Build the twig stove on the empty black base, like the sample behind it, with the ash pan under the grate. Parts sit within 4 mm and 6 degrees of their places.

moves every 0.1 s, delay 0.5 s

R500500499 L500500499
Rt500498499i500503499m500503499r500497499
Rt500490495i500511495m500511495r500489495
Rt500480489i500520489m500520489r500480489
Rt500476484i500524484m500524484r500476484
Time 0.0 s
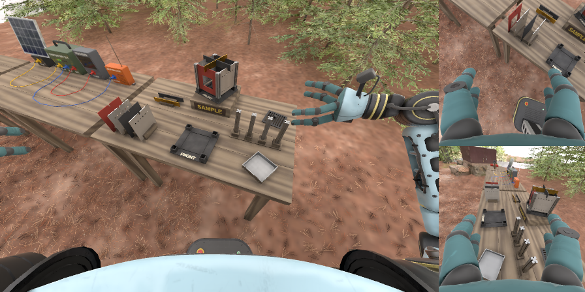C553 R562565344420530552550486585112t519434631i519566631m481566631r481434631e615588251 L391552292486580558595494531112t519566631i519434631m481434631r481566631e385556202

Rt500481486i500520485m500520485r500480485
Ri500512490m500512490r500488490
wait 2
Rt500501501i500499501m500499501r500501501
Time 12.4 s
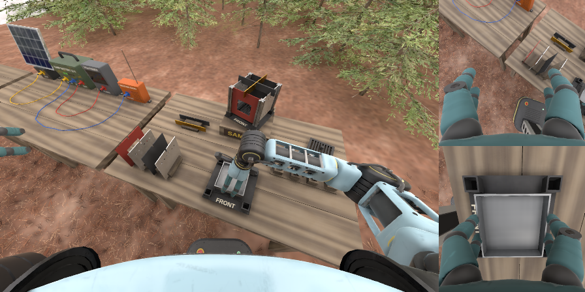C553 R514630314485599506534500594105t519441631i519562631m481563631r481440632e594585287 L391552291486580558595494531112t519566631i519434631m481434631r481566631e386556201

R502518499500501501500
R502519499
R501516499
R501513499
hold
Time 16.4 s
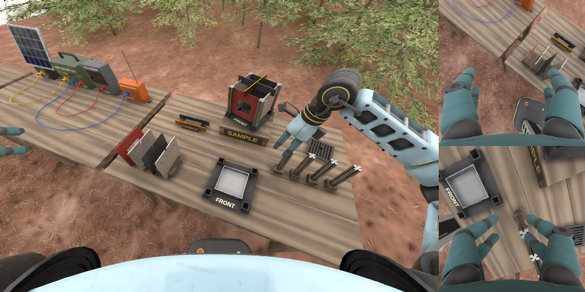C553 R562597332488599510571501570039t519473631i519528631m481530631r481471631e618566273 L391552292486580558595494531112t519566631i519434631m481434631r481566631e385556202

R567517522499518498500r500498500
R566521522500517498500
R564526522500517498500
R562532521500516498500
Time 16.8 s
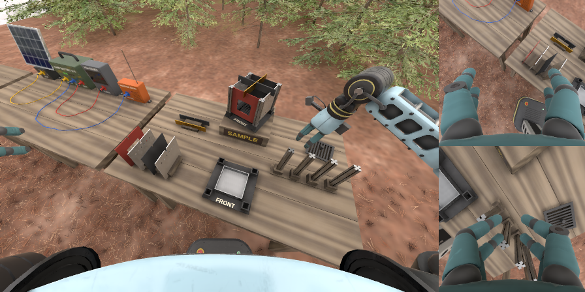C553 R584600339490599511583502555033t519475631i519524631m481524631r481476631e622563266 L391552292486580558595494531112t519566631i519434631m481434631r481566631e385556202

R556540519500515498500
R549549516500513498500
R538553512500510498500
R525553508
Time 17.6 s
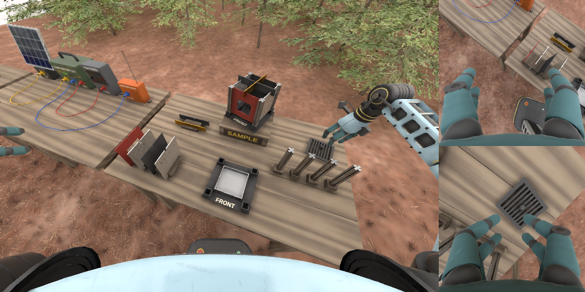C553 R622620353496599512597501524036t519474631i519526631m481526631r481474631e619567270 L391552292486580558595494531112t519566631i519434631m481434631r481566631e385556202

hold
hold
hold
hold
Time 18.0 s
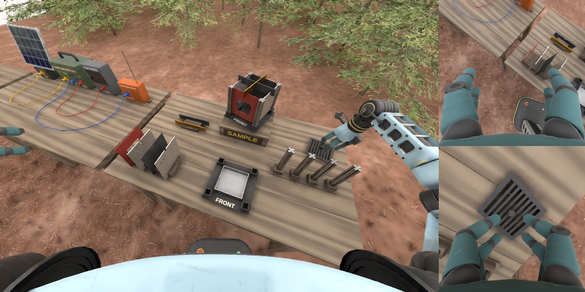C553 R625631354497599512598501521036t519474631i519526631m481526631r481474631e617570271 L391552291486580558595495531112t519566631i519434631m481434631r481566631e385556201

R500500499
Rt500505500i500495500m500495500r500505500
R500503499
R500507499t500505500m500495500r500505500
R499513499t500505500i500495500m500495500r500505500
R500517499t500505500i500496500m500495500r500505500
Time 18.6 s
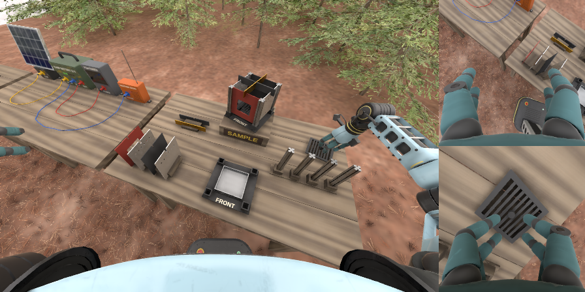C553 R625633354497599512598500520036t519474631i519526631m481526631r481474631e617571272 L391552291486580558595495531112t519566631i519434631m481434631r481566631e385556202

R500517500t500505500i500496500m500495500r500505500
R500514500t500505500i500496500m500495500r500505500
R499509500t500505500i500496500m500495500r500505500
R500504499t500505500i500496500m500495500r500505500
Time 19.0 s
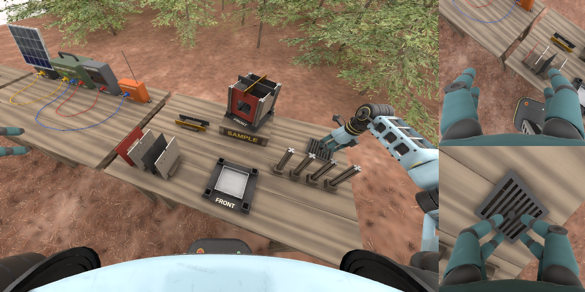C553 R625635354497599512598500520025t519480631i519521631m481520631r481479631e616571272 L391552291486580558595495531112t519566631i519434631m481434631r481566631e385556202

Rt500500499i500496500m500495500r500505500
Rt500499500i500496500m500495500r500505500
R500500499500499500500i500501500m500495500r500505500
Ri500501500m500495500r500505500
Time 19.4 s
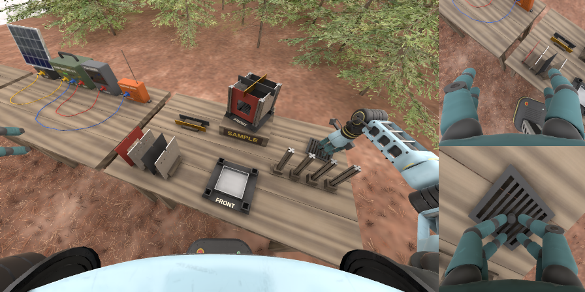C553 R625640354497599512598500520015t519485631i519517631m481515631r481484631e615573273 L391552291486580558595495531112t519566631i519434631m481434631r481566631e385556202

Rm500495500r500505500
Rt500504498i500494498m500496498r500504498
Rt500508497i500487496m500491495r500510495
Rt500512496i500482493m500485492r500515492
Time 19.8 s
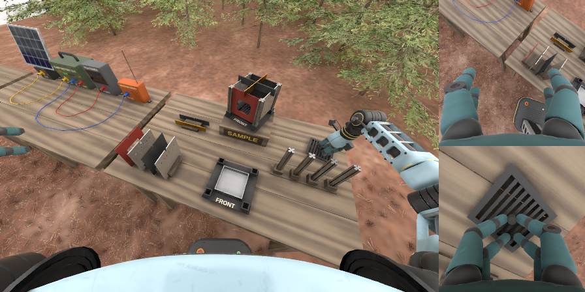C553 R625640354497599512598500520012t519486631i519514631m481510631r481490631e615573273 L391552291486580558595495531112t519566631i519434631m481434631r481566631e385556202

Rt500511496i500483493m500485492r500515492
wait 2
R500489499
R500478499
R498459499
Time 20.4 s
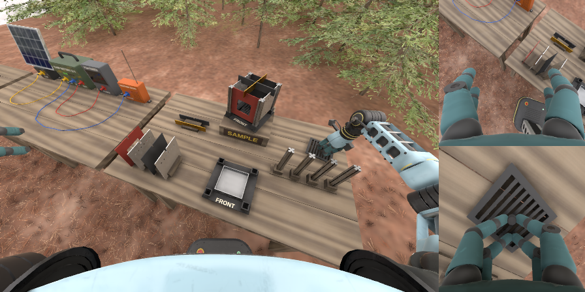C553 R625640354497599512598500521008t519488631i519513631m481505630r481494630e615573273 L391552291486580558595495531112t519566631i519434631m481434631r481566631e385556202

R494444497
R486435494
R478432490500499500500
R467436486500498500500
R459441483500497500500
R451450480500497501500
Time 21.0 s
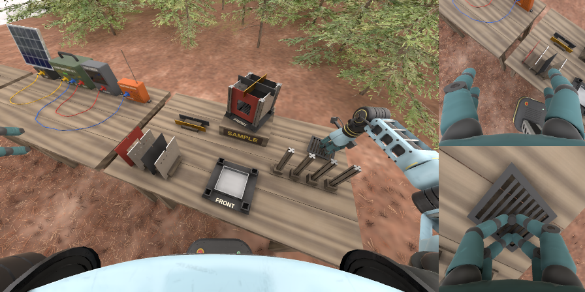C553 R625633354497599512598500521008t519488631i519513631m481505630r481494630e617570271 L391552291486580558595495531112t519566631i519434631m481434631r481566631e385556201

R445457477500497501500
R440465475499497501500
R437471474499496501500
R435477473499496501500
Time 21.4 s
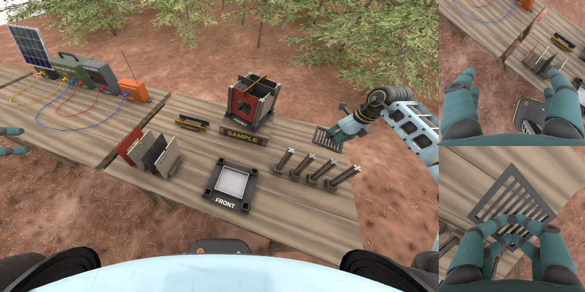C553 R619615352498599512598500522008t519488631i519513631m481505630r481494630e620565268 L391552291486580558595495531112t519566631i519434631m481434631r481566631e385556201

R434482473500496501500
R433486472500496501500
R432489472500496501500
R431492471499496501500
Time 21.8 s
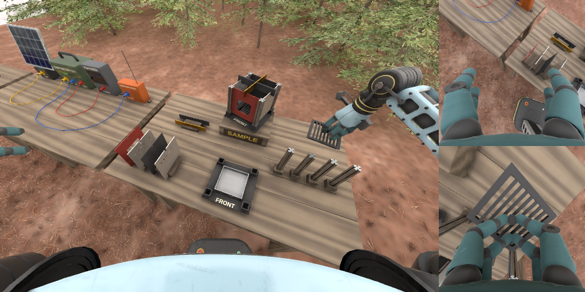C553 R603601345497599513597499525008t519488631i519513631m481505630r481494630e622562266 L391552291486580558595495531112t519566631i519434631m481434631r481566631e385556202

R431494472499496501500e484508526
R431498471499496501500e483504528
R432500471500495501500e481498530
R432505471500495501500e476499533
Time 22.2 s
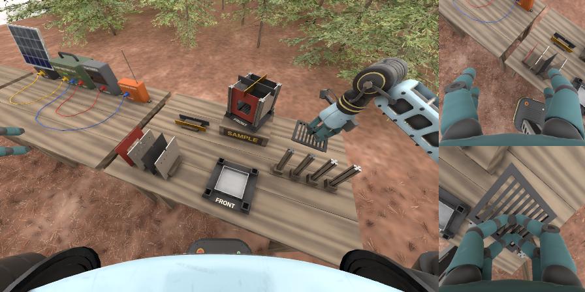C553 R582595337497599513596499529008t519488631i519513631m481505630r481494630e621562267 L391552291486580558595495531112t519566631i519434631m481434631r481566631e385556202

R432509471500496501500e473496535
R434515472500496501500e468501535
R436521473500496501500
R440530474500496501500
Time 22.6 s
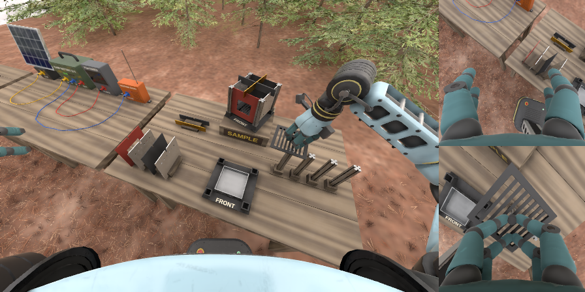C553 R561593329496599512594500533008t519488631i519513631m481505630r481494630e617564275 L391552292486580558595495531112t519566631i519434631m481434631r481566631e385556201

R446539476500497501500
R455549479500497501500
R465556483
R477556489
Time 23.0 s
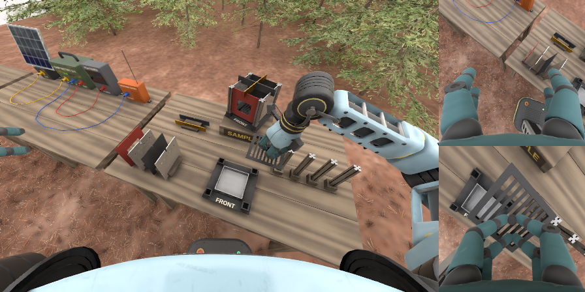C553 R540596320496599512593499537008t519488631i519513631m481505630r481494630e609564286 L391552291486580558595495531112t519566631i519434631m481434631r481566631e385556201

R488551493
R495538496
R499526497
hold
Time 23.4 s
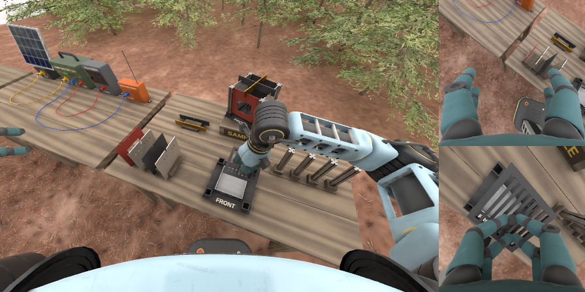C553 R522607313496599511591499541008t519488631i519513631m481505630r481494630e598570294 L391553291486580558595495531112t519566631i519434631m481434631r481566631e386556201

hold
R501501499
hold
hold
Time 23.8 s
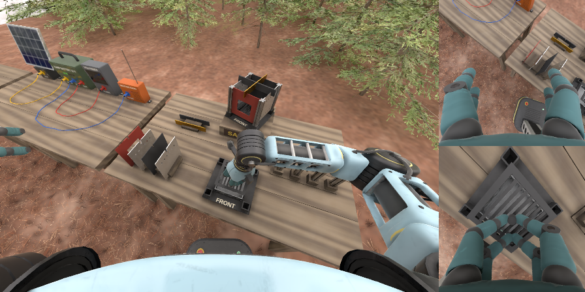C553 R516625311495599511591500542008t519488631i519513631m481505630r481494630e594578292 L391552291486580558595494531112t519566631i519434631m481434631r481566631e386556201

hold
R500504499500500500500
R500510499
R500513499
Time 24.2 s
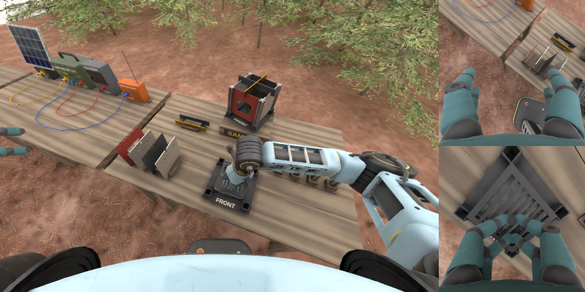C553 R516628310495599511591500542008t519488631i519513631m481505630r481494630e594579292 L391553291486580558595494531112t519566631i519434631m481434631r481566631e386556201

R501512499
R501510499500500500500
R501508499
R501506499
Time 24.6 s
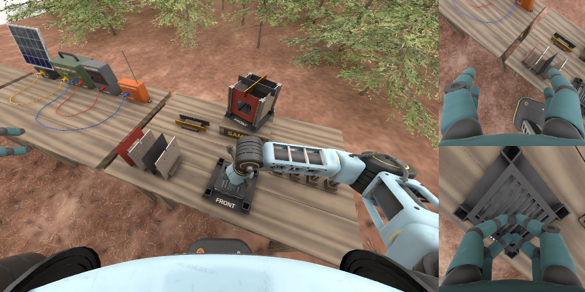C553 R516629310495599511591500542008t519488631i519513631m481505630r481494630e594579292 L391553291486580558595494531112t519566631i519434631m481434631r481566631e386556201

hold
hold
hold
Rt500505498i500491497m500493497r500507497
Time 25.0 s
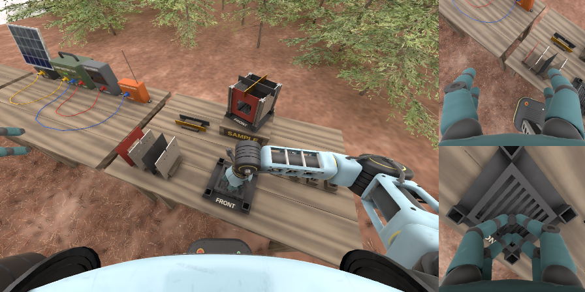C553 R516633310495599511591500542008t519488631i519513631m481505630r481494630e594580291 L391553291486580558595494531112t519566631i519434631m481434631r481566631e386556201

R501498499t500499500i500501500m500499500r500499500
R501491499t500498500i500502500m500502500r500498500
R501482500t500496500i500504500m500504500r500496500
R503467502500499501500t500490500i500510500m500514500r500487500
R508454507501497502500t500482500i500519500m500523500r500478500
R518449515503493504500t500486500i500514500r500480500
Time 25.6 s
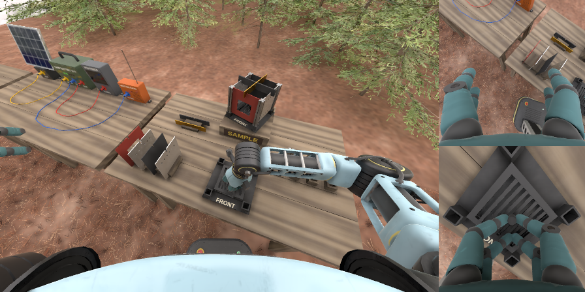C553 R516634311495599511591500542009t519488631i519513631m481506630r481494630e594581291 L391553292486580558595494531112t519566631i519434631m481434631r481566631e386556202

R529450523506489506500
R539456529508486508500m500506500r500494500
R545462531510483510500
R548467530511482511500
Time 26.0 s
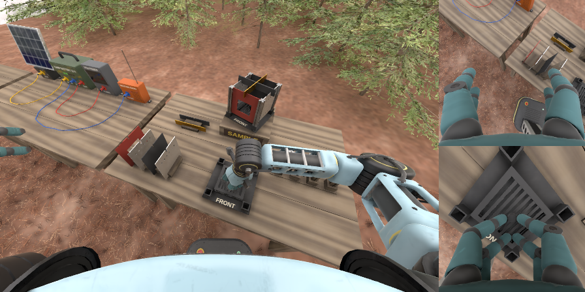C553 R516627311494599511591500542023t519480631i519520631m481514631r481486631e595577292 L391553292486580558595494531112t519566631i519434631m481434631r481566631e386556201

R549471527511481511500
R548475523511481511500
R548478519511481511500
R548480515511481511500
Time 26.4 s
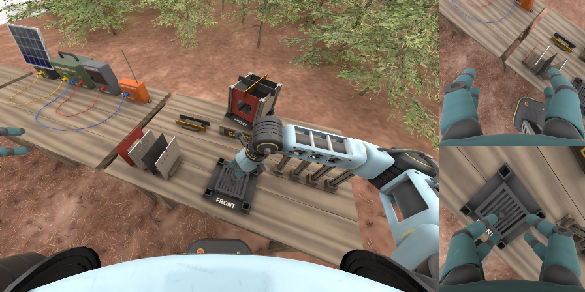C553 R523614317488598515586503551046t519469631i519531631m481530631r481470631e603571289 L391553292486580558595494531112t519566631i519434631m481434631r481566631e386556201

R548482510511481511500
R548485506511481511500
R548488502511481511500
R547492498511482511500
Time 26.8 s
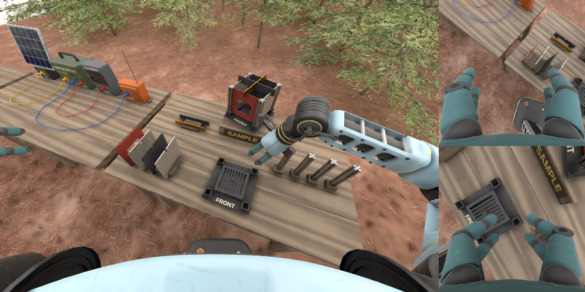C553 R539603327470593522571507570046t519469631i519531631m481530631r481469631e620562271 L391552292486580558595494531112t519566631i519434631m481434631r481566631e385556202

R544498495510483510500
R536508494509486508500
R526517494507490506500
R515520496504494503500
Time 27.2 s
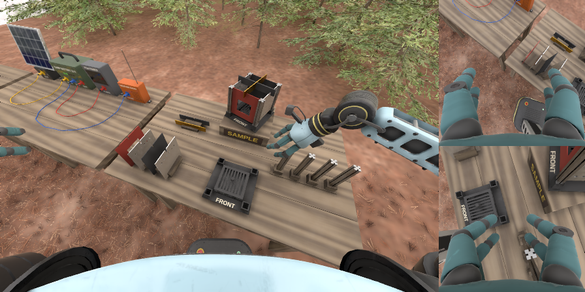C553 R552598331456586524556506582046t519469631i519531631m481531631r481469631e625557259 L391552292486580558595494531112t519566631i519434631m481434631r481566631e385556202

R508517497
R502511498
R501505499500499500500
R500502499
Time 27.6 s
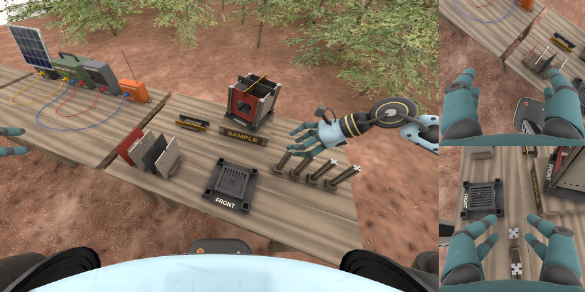C553 R567597330441577523538501593046t519469631i519531631m481531631r481469631e628550246 L391552292486580558595494531112t519566631i519434631m481434631r481566631e385556202

hold
hold
hold
hold
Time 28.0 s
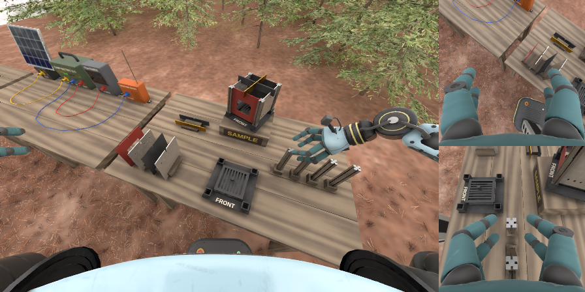C553 R569602329438575523535500594046t519469631i519531631m481531631r481469631e628549245 L391552292486580558595495531112t519566631i519434631m481434631r481566631e385556202

R499504499t500505500i500495500m500495500r500505500
R499509499
R499516499t500505500i500495500m500495500r500505500
R500521499t500505500i500494500m500495500r500505500
R500521499t500505500i500494500m500495500r500505500
R500518499t500505500i500494500m500495500r500505500
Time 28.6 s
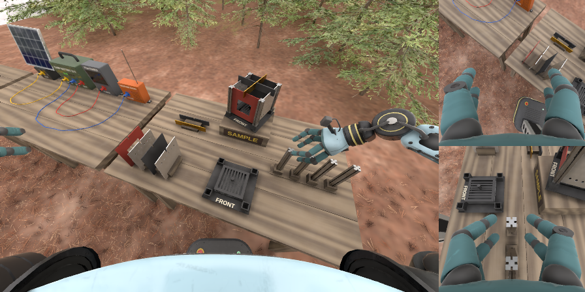C553 R570603329438575522534500594045t519470631i519531631m481530631r481470631e628550245 L391552292486580558595495531112t519566631i519434631m481434631r481566631e385556202

Rt500505500i500494500m500495500r500505500
R500505499t500505500i500494500m500495500r500505500
Rt500505500i500494500m500495500r500505500
Rt500505500i500494500m500495500r500505500
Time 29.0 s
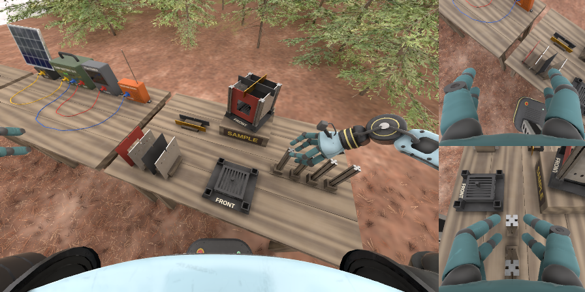C553 R569609329438575522534500594031t519477631i519524631m481524631r481476631e628551246 L391552292486580558595495531112t519566631i519434631m481434631r481566631e385556202

Rt500505500i500497500m500495500r500505500
Rt500499500i500499499m500495500r500505500
Rt500499500m500495500r500505500
Rm500495500r500505500
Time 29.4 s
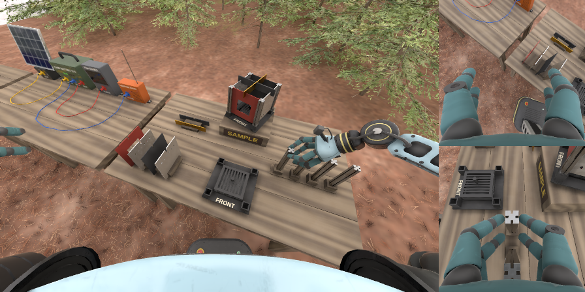C553 R569612329438575522534500594019t519483631i519517631m481518631r481482631e628552247 L391552292486580558595495531112t519566631i519434631m481434631r481566631e385556202

Rm500495500r500505500
Ri500499500m500495500r500505500
Rm500495500r500505500
Rt500506498i500493498m500494497r500506497
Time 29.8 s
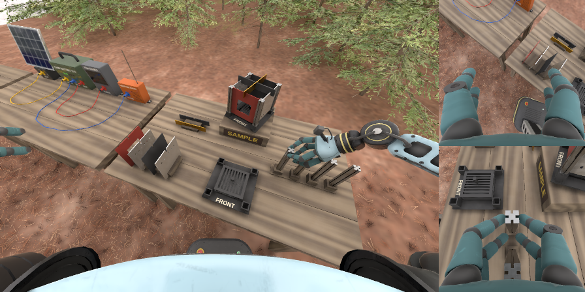C553 R569612329438575522534500594018t519483632i519517632m481513631r481487631e628551247 L391552292486580558595495531112t519566631i519434631m481434631r481566631e385556202

Rt500516493i500477489m500480488r500520488
Rt500525487i500464478m500468476r500532476
Rt500526485i500461473m500465472r500535472
Ri500461474m500466473r500534473
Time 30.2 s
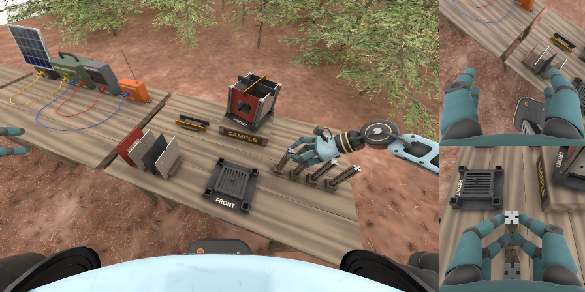C553 R569612329438575522534500594018t519483632i519517631m481508631r481492631e628551246 L391552292486580558595495531112t519566631i519434631m481434631r481566631e385556202

R500494499
R500485499t500524487
R499472500
R497460500
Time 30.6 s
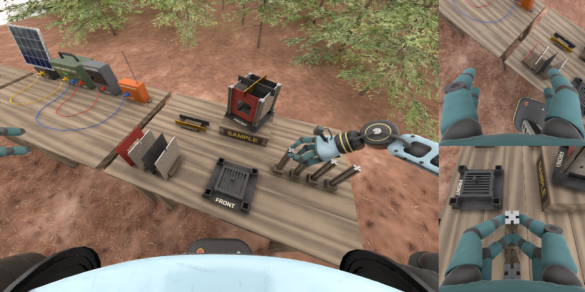C553 R569612329438575522534500594013t519486630i519515631m481505630r481495630e628552246 L391552292486580558595495531112t519566631i519434631m481434631r481566631e385556202

R487456501
R470459502
R452467505
R438477507
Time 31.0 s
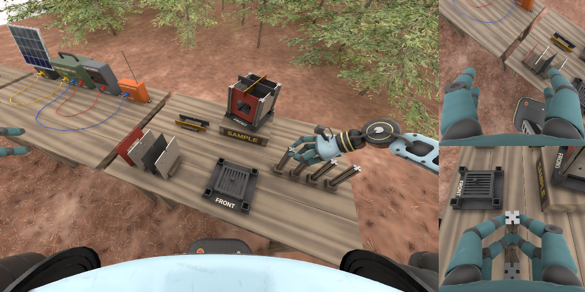C553 R569608329438575522534500594013t518486630i519515631m481505630r481495630e628551246 L391552292486580558595495531112t519566631i519434631m481434631r481566631e385556201

R431485508
R427490509e484524551
R426494509
R425497508
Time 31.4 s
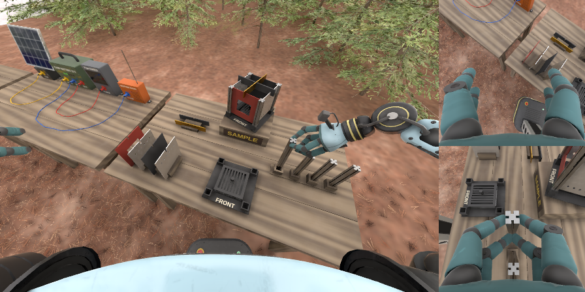C553 R564597330438575522534500594013t518486630i519515631m481505630r481495630e628550246 L391552292486580558595495531112t519566631i519434631m481434631r481566631e385556202

R425500508501501501500
R425504508
R433510507
R446518505
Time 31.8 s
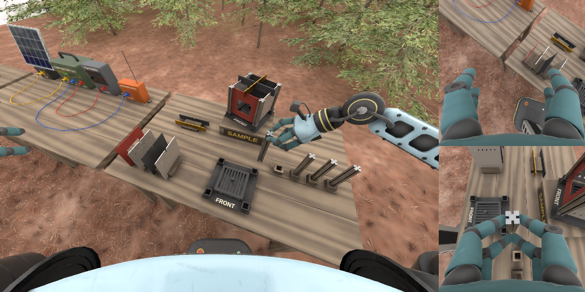C553 R540592333439576522534500594013t518486630i519515631m481505630r481495630e623559264 L391552292486580558595495531112t519566631i519434631m481434631r481566631e385556202

R463521502
R480520500
R493514499
R499508499
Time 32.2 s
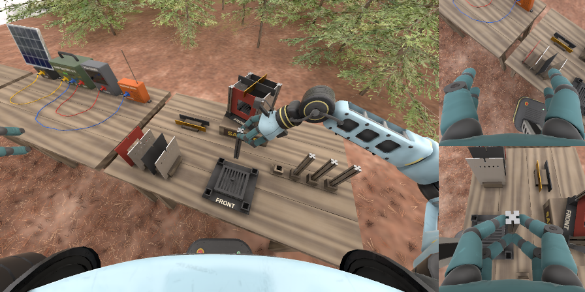C553 R516594336439576522535500594013t518486630i519515631m481505630r481495630e612566281 L391552291486580558595495531112t519566631i519434631m481434631r481566631e385556201

hold
hold
hold
Ri499461473
